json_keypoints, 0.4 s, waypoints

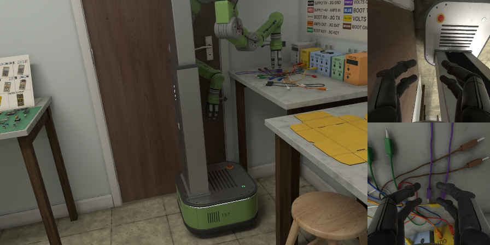R 447 70 896, 0 0 -100, 39 92 0, 30, tips 18 -23 146, 18 23 146, -18 23 146, -18 -23 146. L 56 192 600, -25 0 -97, 0 -100 0, 50, tips 18 33 146, 18 -33 146, -18 -33 146, -18 33 146. Base. Camera -407 -1714 1305, 14 93 -35, 98 -19 -10
{"right": {"points": [446.6, 70.3, 1015.5, 437.5, 46.9, 895.5, 456.9, 93.3, 895.5], "thumb": [18.3, -23.3, 146.5], "index": [18.4, 22.9, 146.4], "middle": [-18.4, 23.4, 146.1], "ring": [-18.4, -23.0, 146.3]}, "left": {"points": [85.3, 192.2, 716.1, 55.6, 157.2, 599.8, 55.5, 227.2, 599.8], "thumb": [18.4, 33.1, 146.4], "index": [18.4, -32.9, 146.4], "middle": [-18.4, -32.9, 146.4], "ring": [-18.4, 32.9, 146.4]}, "base": [0.0, 0.0, 0.000]}

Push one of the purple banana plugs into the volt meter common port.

{"right": {"points": [444.7, 70.0, 1005.8, 434.2, 47.6, 885.7, 455.3, 93.2, 885.9], "thumb": [18.3, -23.2, 146.5], "index": [18.4, 22.5, 147.0], "middle": [-18.4, 23.8, 146.6], "ring": [-18.4, -22.8, 146.4]}, "left": {"points": [85.5, 192.2, 716.0, 55.8, 157.1, 599.7, 55.7, 227.4, 599.8], "thumb": [18.4, 32.9, 146.3], "index": [18.4, -32.6, 147.0], "middle": [-18.4, -32.6, 147.0], "ring": [-18.4, 32.6, 147.0]}}
